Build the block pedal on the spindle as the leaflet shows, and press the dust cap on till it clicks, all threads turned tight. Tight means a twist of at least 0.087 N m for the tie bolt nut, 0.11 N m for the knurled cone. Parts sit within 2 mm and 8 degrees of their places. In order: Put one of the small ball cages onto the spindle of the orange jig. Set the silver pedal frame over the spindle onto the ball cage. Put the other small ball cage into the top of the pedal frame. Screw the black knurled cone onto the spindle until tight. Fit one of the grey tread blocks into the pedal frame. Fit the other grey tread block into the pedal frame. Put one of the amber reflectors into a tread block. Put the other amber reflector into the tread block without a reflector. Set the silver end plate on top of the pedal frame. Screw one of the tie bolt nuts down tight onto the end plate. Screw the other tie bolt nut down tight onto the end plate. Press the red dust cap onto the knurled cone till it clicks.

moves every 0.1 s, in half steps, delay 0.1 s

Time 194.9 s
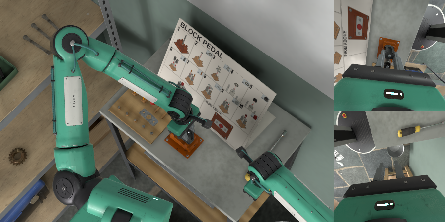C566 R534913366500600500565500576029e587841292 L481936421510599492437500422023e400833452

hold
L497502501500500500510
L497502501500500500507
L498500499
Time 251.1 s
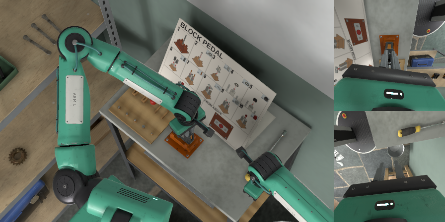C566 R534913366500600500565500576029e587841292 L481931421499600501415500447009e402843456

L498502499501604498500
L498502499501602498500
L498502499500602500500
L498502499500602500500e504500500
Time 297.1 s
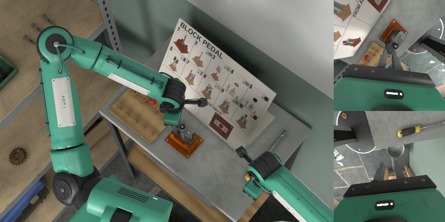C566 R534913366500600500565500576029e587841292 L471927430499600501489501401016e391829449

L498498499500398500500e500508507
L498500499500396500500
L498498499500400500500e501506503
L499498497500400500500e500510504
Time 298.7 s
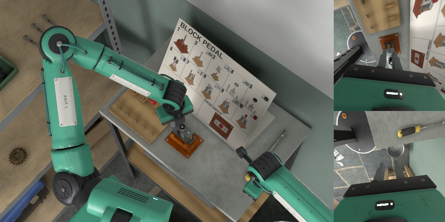C566 R534913366500600500565500576029e587841292 L471931430499600501590500543016e392832450

hold
L499498497500500500484
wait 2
L498498499
L498498499500508500500
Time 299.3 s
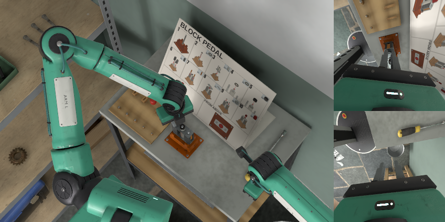C566 R534913366500600500565500576029e587841292 L471930430499600501590500543009e392832450

L498498499500544500500
L498498499500584500500
L498498499500602500500e494526513
L498498499500606500500
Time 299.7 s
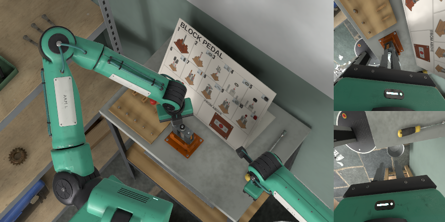C566 R534913366500600500565500576029e587841291 L471930430499600501599501511009e391833451

L498498499500606500500
L498498499500606500500e495522511
L498498499500604500500
L498498499500604500500
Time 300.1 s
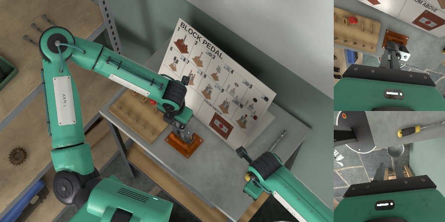C566 R534913366500600500565500576029e587841291 L471931430499600501577501436009e389838453

L498498499500606500500e498520508
L498498499500606500500
L498498499501606498500
L499498497501606498500e504494498
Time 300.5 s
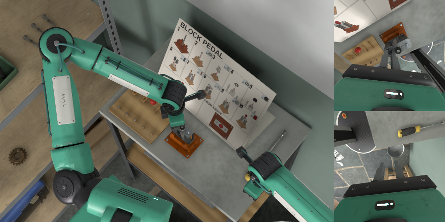C566 R534913366500600500565500576029e587841292 L471931430499600501507501400009e388842455

L499498497500604500500
L499498497500604500500
L499498497500606500500
L499498497500606500500e508494498
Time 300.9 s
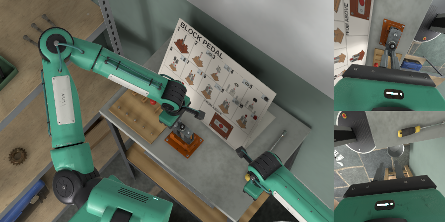C566 R534913366500600500565500576029e587841292 L471931430500600501434500425009e388842455

L499498497500604500500
L499498497500606500500
L499498497500606500500
L499498497500606500500e505494499
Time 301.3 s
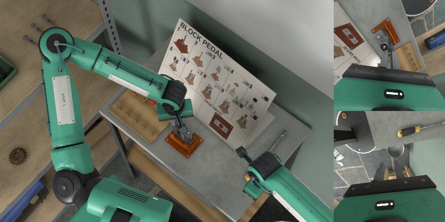C566 R534913366500600500565500576029e587841292 L471931430499600501400499497009e388842455

L499498497500606500500
L498498496500604500500
L497498498498604499500
L497498498498606499500
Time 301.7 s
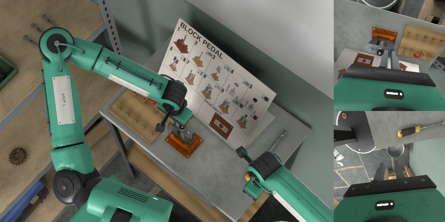C566 R534913366500600500565500576029e587841292 L471931430499600501428499570009e388842455

L497498498500606500500
L497498498500598500500
L498498499500560500500
L498498499500520500500
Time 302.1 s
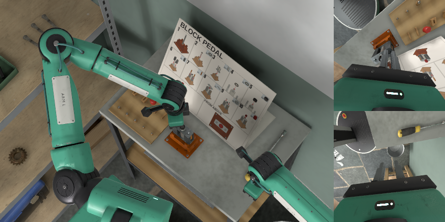C566 R534913366500600500565500576029e587841291 L471931430500600501499499600009e387844456

hold
hold
L497498498500500500510
L497498498500500500507
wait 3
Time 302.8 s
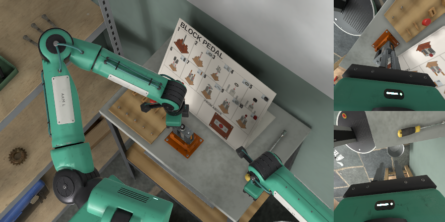C566 R534913366500600500565500576029e587841292 L471931430500600500508500600009e387845456

hold
L499496497500498500500
L501484498500492500500e500500500
L501472498500480500500e497494498
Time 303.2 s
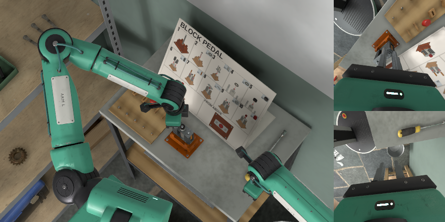C566 R534913366500600500565500576029e587841292 L470930430500600500507500600016e387844456

L499478497500446500500e499488495
L498492499500414500500e503486495
L498498499500402500500e509486494
L499498497500398500500
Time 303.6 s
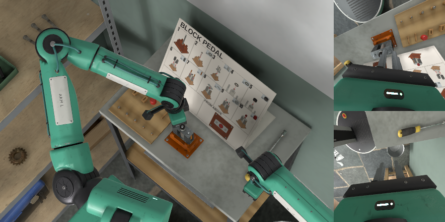C566 R534913366500600500565500576029e587841292 L470927430500600500460500592016e386842455

L499498497502398501500
L498498499502398501500e510484495
L498498499500400500500
L498500499500400500500
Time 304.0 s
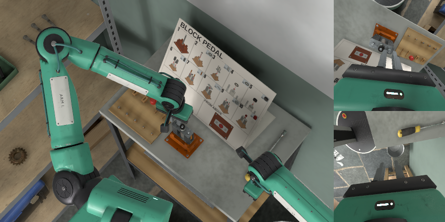C566 R534913366500600500565500576029e587841292 L471927430500600501407499537016e387838453

L499498497500398500500
L499498497500398500500e510484492
L499498497500398500500
L498498499500398500500
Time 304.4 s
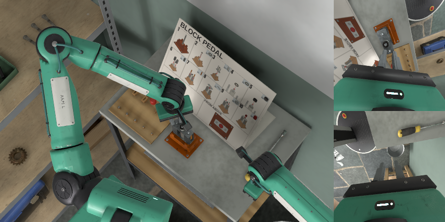C566 R534913366500600500565500576029e587841292 L471927430500600501408500462016e389833451

L498498499500398500500
L499498497500398500500e511486493
L499498497500400500500e504506505
L498498499500400500500
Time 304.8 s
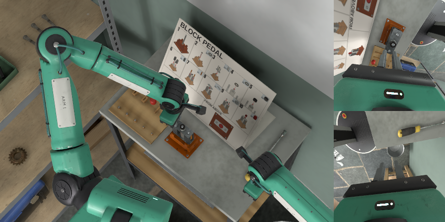C566 R534913366500600500565500576029e587841292 L471927430500600501461501408016e391829448

L498500499500398500500e503504502
L499498497500398500500e501512505
L498498499500398500500
L498498499500398500500e502504504
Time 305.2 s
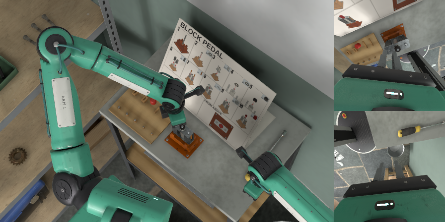C566 R534913366500600500565500576029e587841292 L470927430499600501537501407016e390830449

L499498497500400500500e501508505
L498500499498400499500e505500499
L500498500500398500500e501506503
L499498497500398500500
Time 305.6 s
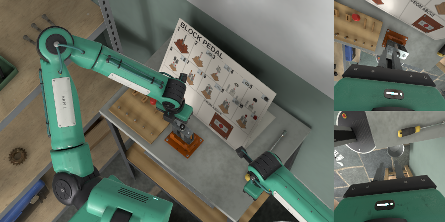C566 R534913366500600500565500576029e587841292 L470927430499600501591501459016e391829449

L499498497500398500500e507494497
L499500497500404500500e501508505
L498510499500428500500
L497520501500456500500e510508506
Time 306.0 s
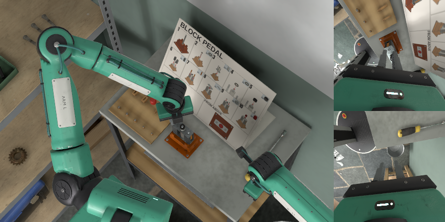C566 R534913366500600500565500576029e587841292 L471927430499600500595501530016e391829449

L498516499501480498500e510508506
L499510497e507506504
L499504497500500500500
hold
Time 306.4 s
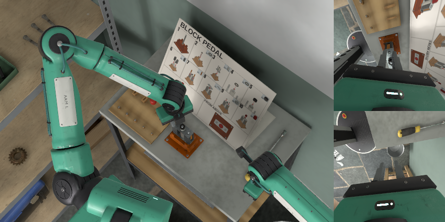C566 R534913366500600500565500576029e587841292 L471931430500600501590500543016e392830450

hold
L499498497500500500484
hold
hold
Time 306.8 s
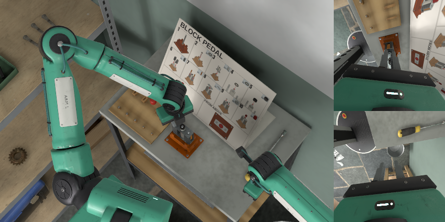C566 R534913366500600500565500576029e587841292 L471931430499600500590500543009e392830450

hold
L498498499500524500500
L498498499500568500500
L498498499500596500500
L498498499500604500500e491528515
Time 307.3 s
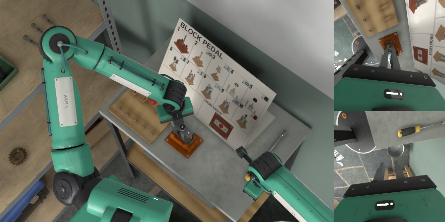C566 R534913366500600500565500576029e587841292 L471931430499600500598501521009e392832450

L498498499501606498500
L498498499500604500500
L498498499500604500500e497522510
L498498499500606500500
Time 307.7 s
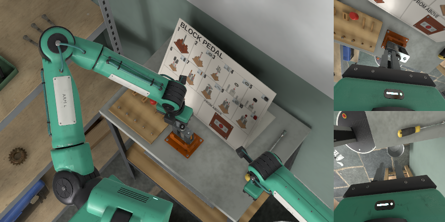C566 R534913366500600500565500576029e587841291 L471931430499600501583501444009e390837453

L498498499500606500500
L498498499500606500500e497520510
L498498499500606500500
L498498499501606498500
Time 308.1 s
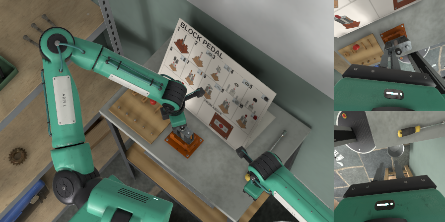C566 R534913366500600500565500576029e587841291 L471931430499600501517501401009e389841454

L498498499501604498500e504494498
L498498499500606500500
L498498499500606500500
L498498499500604500500
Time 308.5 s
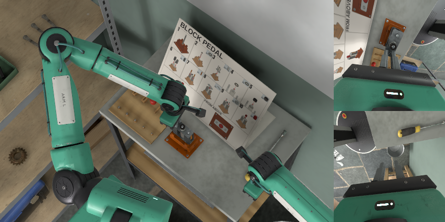C566 R534913366500600500565500576029e587841292 L471931430500600501440500420009e388841455

L498498499500606500500e505496499
L498498499501604498500
L498498499501604498500
L498498499500606500500
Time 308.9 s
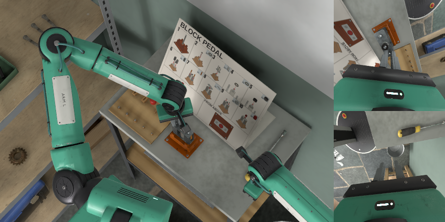C566 R534913366500600500565500576029e587841292 L471931430500600500401500486009e388842455

L498498499500606500500e504500500
L498498499501604498500e505488496
L498498499501604498500
L498498499501606498500
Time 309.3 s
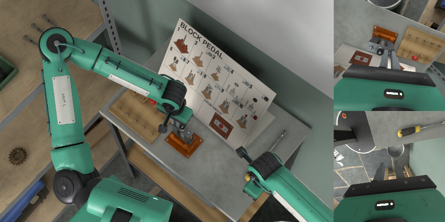C566 R534913366500600500565500576029e587841292 L471931430500600500421500562009e388841455

L498498499500606500500
L498498499500606500500e499518506
L498498499500582500500
L498498499500538500500
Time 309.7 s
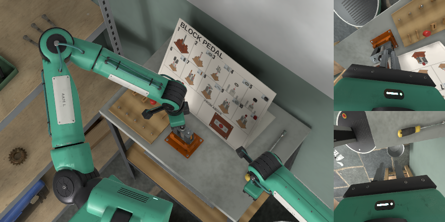C566 R534913366500600500565500576029e587841292 L471931430499600500491500600009e388844455

hold
hold
L498498499500498500510
L498498499500500500507
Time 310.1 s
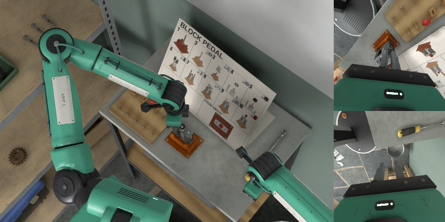C566 R534913366500600500565500576029e587841291 L471931430499600500508500600009e387844456

hold
hold
L499496497501498498500
L499482497501492498500
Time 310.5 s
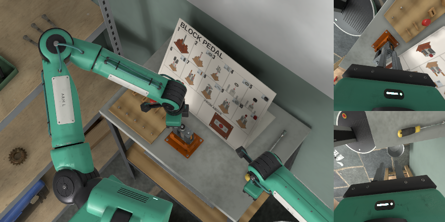C566 R534913366500600500565500576029e587841292 L471931430499600500508500600016e387844456

L499470497500480500500
L499476497500446500500
L499492497500414500500e505488496
L499498497500402500500e509490496
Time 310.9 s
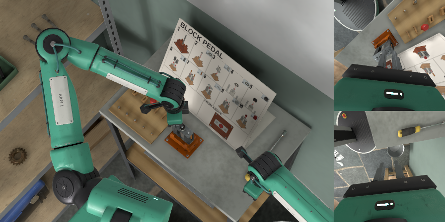C566 R534913366500600500565500576029e587841292 L471927430500600501487499599016e386842454

L498500499499400502500
L498498499500398500500
L499498497500398500500e509484494
L499498497500398500500
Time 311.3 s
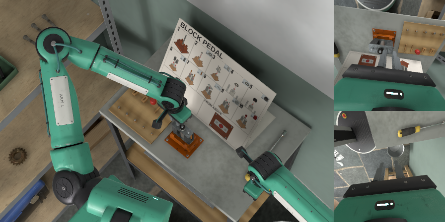C566 R534913366500600500565500576029e587841292 L471927430500600501422500563016e387838453

L498498499500398500500
L498498499500400500500
L499498497500400500500e512482491
L499498497499398502500
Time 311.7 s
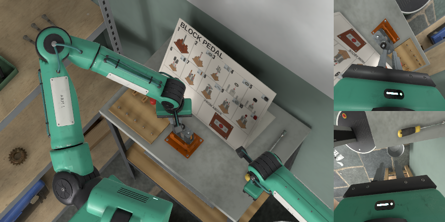C566 R534913366500600500565500576029e587841292 L470927430500600501401500490016e388833451

L499498497500398500500
L500498500502400501500e511484493
L498498499500400500500e505508503
L498498499500398500500
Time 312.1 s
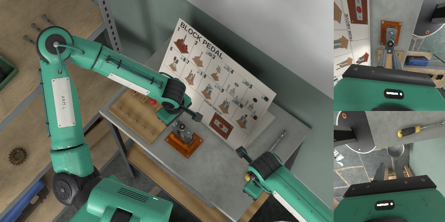C566 R534913366500600500565500576029e587841292 L471927430500600501436501423016e391829448

L498500499500398500500e503502502
L499498497500398500500e501510505
L499498497500398500500
L498498499500398500500e502504504
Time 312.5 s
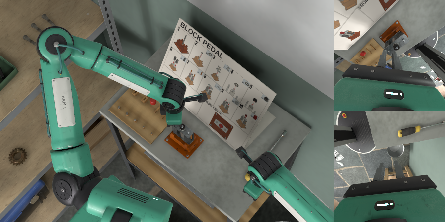C566 R534913366500600500565500576029e587841292 L471927430500600501508501400016e390830449

L499498497500400500500e499510506
L498500499498398499500
L498498499500398500500e502502501
L499496497500398500500e501506505
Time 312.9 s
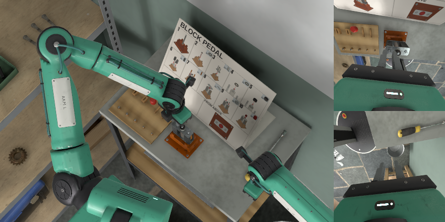C566 R534913366500600500565500576029e587841292 L471927430499600501576501435016e391829448

L499500497500400500500e504498500
L498500499500398500500e502504504
L498500499500402500500
L498510499500428500500e510496499
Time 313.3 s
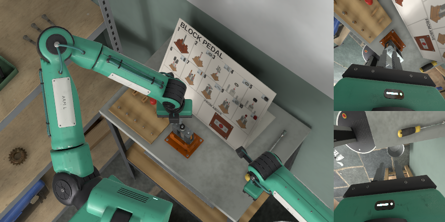C566 R534913366500600500565500576029e587841292 L471927430499600501600501506016e391829449

L499520497500456500500e515504502
L499518497500480500500
L498510499
hold
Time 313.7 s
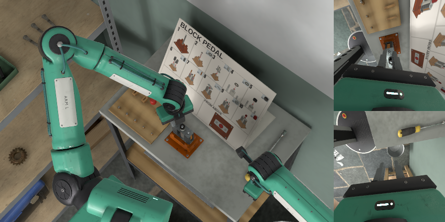C566 R534913366500600500565500576029e587841292 L471930430499600500590501543016e393829449

hold
L499498497
hold
L499500497500500500484
hold
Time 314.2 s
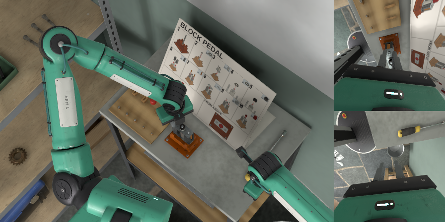C566 R534913366500600500565500576029e587841292 L471931430499600500590501543016e393829449

L498498499
hold
L498498499501508498500
L498498499501546498500
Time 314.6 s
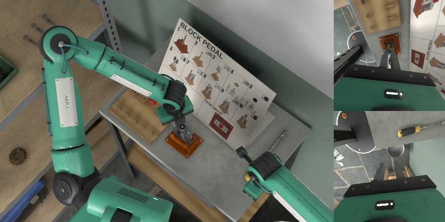C566 R534913366500600500565500576029e587841292 L471931430499600500590501543009e393829449

L498498499500584500500
L498498499500600500500
L498498499500604500500e493528515
L498498499500606500500
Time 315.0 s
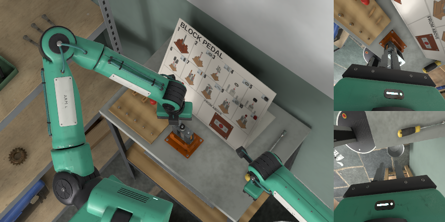C566 R534913366500600500565500576029e587841291 L471931430499600500598501482009e391832450

L498498499500606500500
L498498499501606498500e497524510
L498498499501604498500
L498498499500606500500
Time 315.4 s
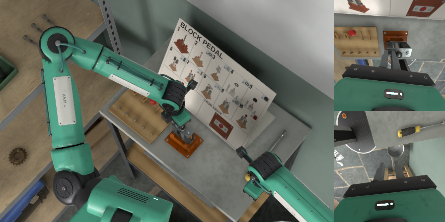C566 R534913366500600500565500576029e587841291 L471931430500600501554501416009e390837453

L498498499500606500500e497522510
L499498497500606500500
L499498497500604500500
L499498497500604500500
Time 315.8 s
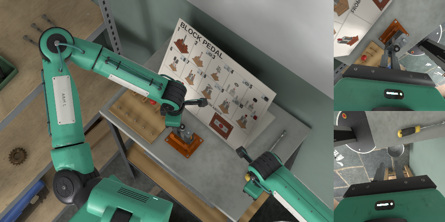C566 R534913366500600500565500576029e587841292 L471931430499600501477501403009e388841455

L499498497500606500500e505496499
L499498497501606498500
L499498497501604498500
L499498497500604500500
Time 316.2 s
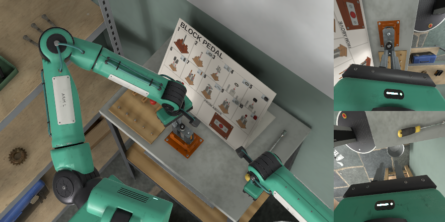C566 R534913366500600500565500576029e587841292 L471931430500600501414500449009e388841455

L499498497500606500500e505494499
L499498497500604500500
L499498497500606500500
L498498496500606500500
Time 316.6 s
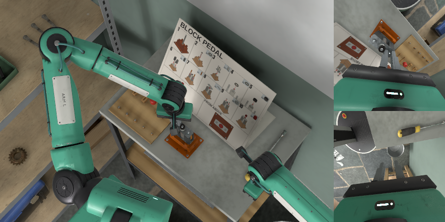C566 R534913366500600500565500576029e587841292 L471931430500600501404499527009e388841455

L498498496500604500500e504494498
L498498496500604500500
L498498496500604500500
L498498496500604500500
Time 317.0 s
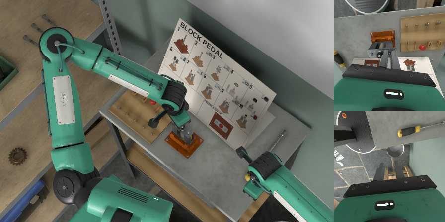C566 R534913366500600500565500576029e587841292 L471931430500600501452499588009e388841455

L497498498500600500500
L497498498500562500500
hold
hold
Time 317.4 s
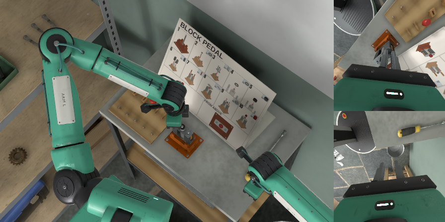C566 R534913366500600500565500576029e587841291 L471931430500600501508499600009e388843455

hold
L498498499500500500510
L498498499500500500507
hold
hold
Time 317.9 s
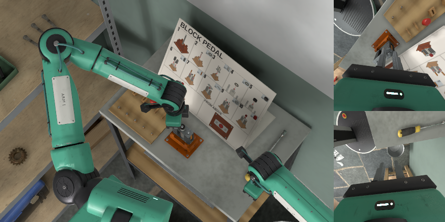C566 R534913366500600500565500576029e587841291 L471931430500600501508499600018e387843455

L499490497500494500500
L499474497500488500500
L499470497500464500500
L499484497500428500500e502488497
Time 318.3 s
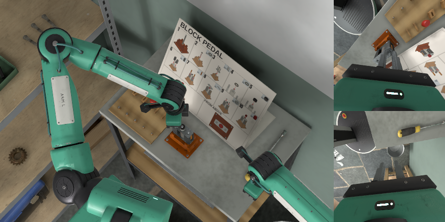C566 R534913366500600500565500576029e587841292 L471929430500600501504499600016e387842455

L498496499500406500500e508488495
L498500499500400500500
L499498497500400500500
L499498497500400500500e509484494
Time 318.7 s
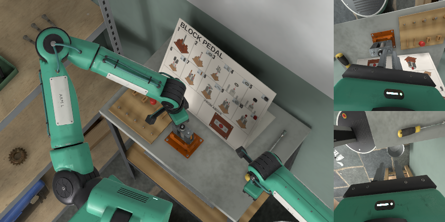C566 R534913366500600500565500576029e587841292 L470927430500600501443499582016e387839453

L499498497500398500500
L498498499500398500500
L498498499500398500500
L501498498500400500500e511482493
